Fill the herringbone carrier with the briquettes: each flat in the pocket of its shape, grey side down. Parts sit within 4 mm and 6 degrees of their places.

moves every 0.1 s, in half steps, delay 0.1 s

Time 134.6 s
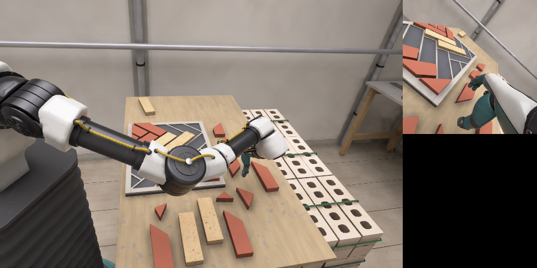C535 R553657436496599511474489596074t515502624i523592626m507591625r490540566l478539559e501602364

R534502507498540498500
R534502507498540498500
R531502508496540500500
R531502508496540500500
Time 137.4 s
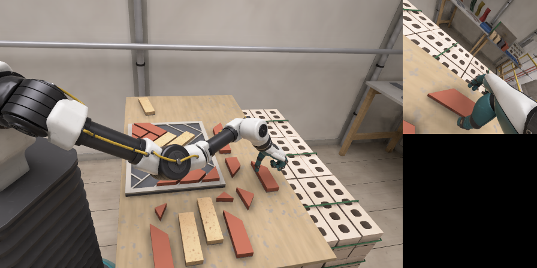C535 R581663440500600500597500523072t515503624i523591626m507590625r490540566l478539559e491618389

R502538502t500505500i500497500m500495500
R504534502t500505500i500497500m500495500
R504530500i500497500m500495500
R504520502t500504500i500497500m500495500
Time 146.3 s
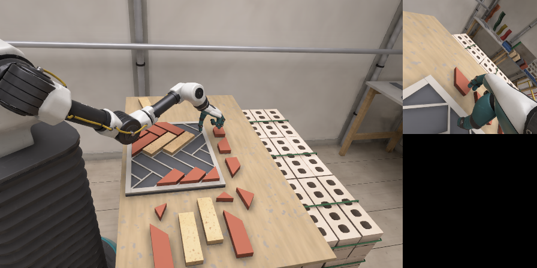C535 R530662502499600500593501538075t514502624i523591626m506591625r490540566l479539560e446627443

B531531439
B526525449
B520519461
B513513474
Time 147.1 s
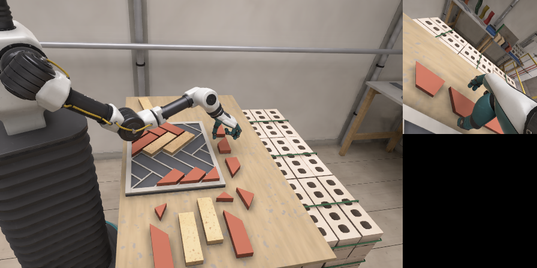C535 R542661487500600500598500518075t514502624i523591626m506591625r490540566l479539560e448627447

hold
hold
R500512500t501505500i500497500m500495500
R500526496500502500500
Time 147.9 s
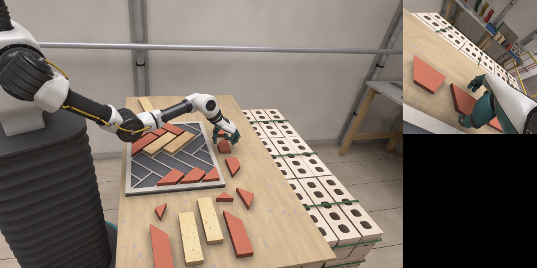C535 R543669487499600500599501516062t515508624i523587626m506584625r490540566l479539560e447628446

R498506502t500504500i500496500m500495500
Rt500504500m500495500
Rt500504500i500496500m500495500
Rt500504500i500496500m500495500
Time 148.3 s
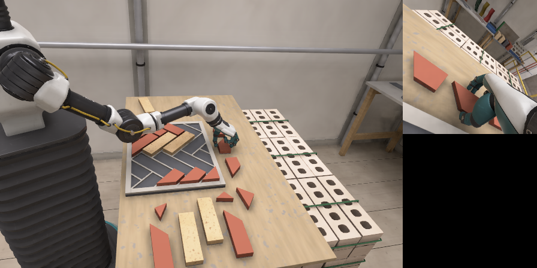C535 R543671487499600500599500516053t515513624i523583626m506579625r490540566l479539560e447628446

Rt500504500i500496500m501500500
Rt500499500i500495500
Ri500495500
Ri500494500
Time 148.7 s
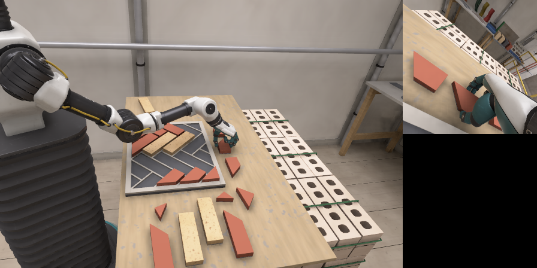C535 R543671487500600500599500517048t515514624i523578626m507578625r490540566l479539560e447628446

Rt500507499i500497499m499497499
Rt501521497i499491498m499491498r500500498l500500498
R494494500t502533492i499486497m499485496r500500497l500500497
R492492499t503534491i499483496m500484495r500500497l501500497
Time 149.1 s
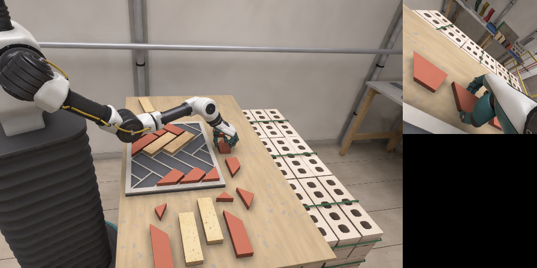C535 R543671487499600500599500516045t515516624i523576625m506576625r490540565l479539559e447628446

R492490501t503535490i498481496m500483495r500500497l501500497
Rt503534490r500500497
Rr500500497l500500498
Rm499483495r500500497l500500498
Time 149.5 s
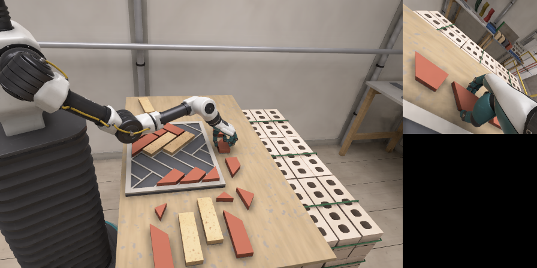C535 R542671487499600500599500516043t515517624i523575625m507576625r490540561l479539556e446629446

hold
R498490500r500501497l500501498
R496476500
R494460498500498498500
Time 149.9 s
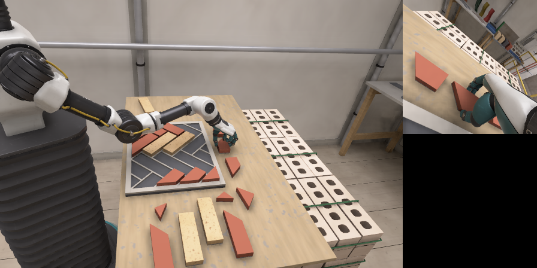C535 R542669487500600500599500516043t515517624i523575625m506576625r490541557l479540553e447629446

R490446493498494500500r499501499l500501499
R483444487498486502500
R472452478500476502500
R462466469500466502500r500502499l500501499
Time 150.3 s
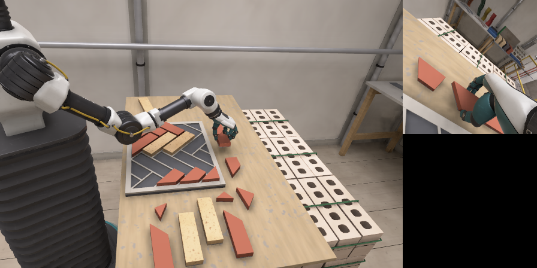C535 R539659484499600499596501526043t515517624i523575625m506576625r490542557l478541552e446631443

R458476467500462504500
R457484465498462504500
R457492465498460504500
R456496467498460504500
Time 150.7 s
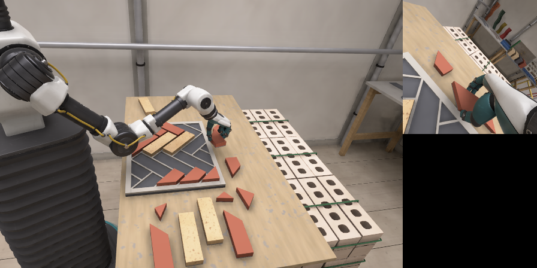C535 R530656476498600498585503552043t515517624i523575625m506576625r490543556l478542551e444637433

R457496465498460504500
R455496464498460504500
R457496465498460502500
R457496465498462502500
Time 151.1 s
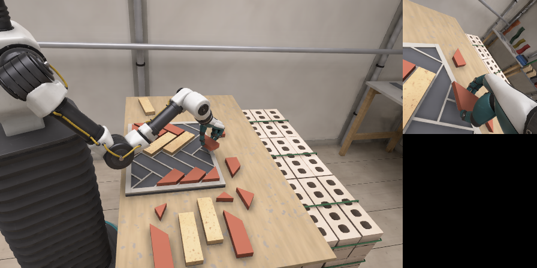C535 R522656469497600495567505574043t515517624i523575625m506576625r490543556l478542551e443640421

R457496465498462504500
R457498465498460504500
R457498465498460504500
R455496464498462504500
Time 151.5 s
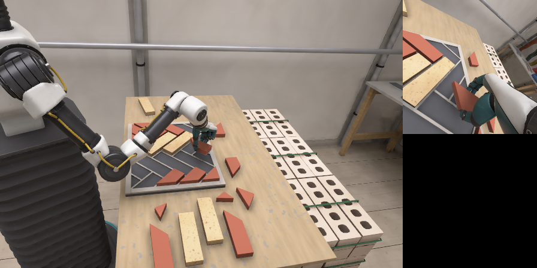C535 R513656461498600492543508590043t515517624i523575625m506576625r490543556l478542551e444641407

R456496467498462502500
R457498465498460502500
R455498464498460502500
R457496465496462502500
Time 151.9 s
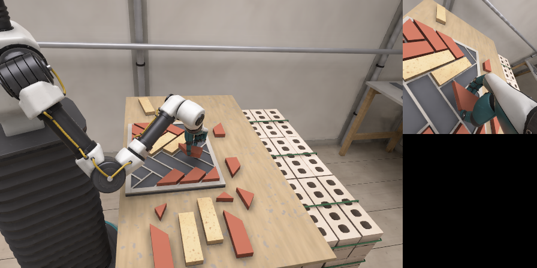C535 R504656453500600490516510598043t515517624i523575625m506576625r490543556l478542551e444639393

R457496465496462502500
R456496467498462502500
R456496467498460502500
R457496465496462500500
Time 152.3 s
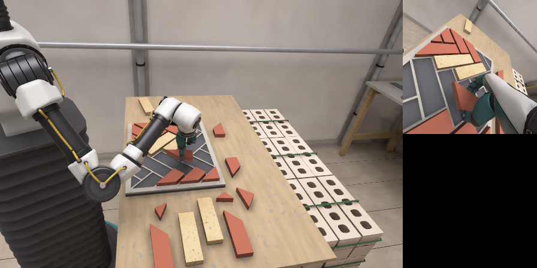C535 R495656446502599488488512598043t515517624i523575625m506576625r490543556l478542551e444634381

R457496465496462500500
R455498464498460500500
R456498467498462500500
R457498465496462500500
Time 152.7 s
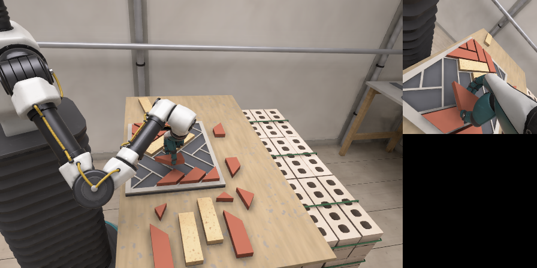C535 R487656438507599487460515591043t515517624i523575625m506576625r490543556l478542551e444626368

R456498467496462500500
R456500467498460500500
R456502467498462500500
R459502465496462500500
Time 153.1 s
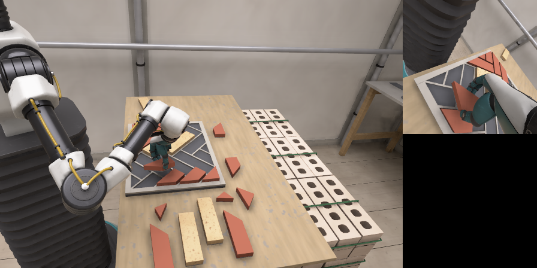C535 R478657430512599488437517575043t515517624i523575625m506576625r490543556l478542551e444616357

R460504469498464498500
R464504473498468498500
R471502480498476500500
R481500487498484500500
